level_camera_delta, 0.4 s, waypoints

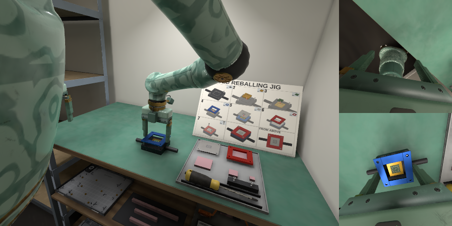R -38 320 590, 0 100 0, 92 0 -39, 89. L -408 238 542, 0 100 0, 99 0 11, 110. Base. Camera 1190, 2 35 94, 100 -5 0

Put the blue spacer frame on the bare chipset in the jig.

R500516500500500500492 L500500500 B500500500
